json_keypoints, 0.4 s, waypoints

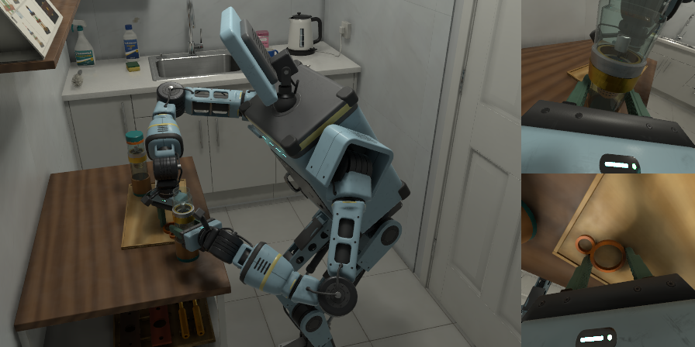R 488 -109 19, 1 0 -100, 62 -78 1, 61. L 486 33 107, 29 -94 -15, -96 -29 -1, 58. Base. Camera 776 1268 939, -35 -81 -47, -91 41 -2
{"right": {"points": [487.4, -109.3, 138.6, 463.1, -77.8, 18.3, 513.4, -141.0, 18.8]}, "left": {"points": [451.2, 145.9, 125.4, 449.1, 21.2, 106.6, 523.2, 44.0, 107.2]}, "base": [0.0, 0.0, 0.000]}

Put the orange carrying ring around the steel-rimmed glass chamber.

{"right": {"points": [488.3, -109.1, 145.6, 465.4, -83.2, 25.4, 512.9, -135.1, 25.8]}, "left": {"points": [450.6, 144.5, 121.6, 453.6, 21.6, 101.8, 517.5, 41.1, 103.0]}, "base": [-0.4, 0.2, 0.000]}
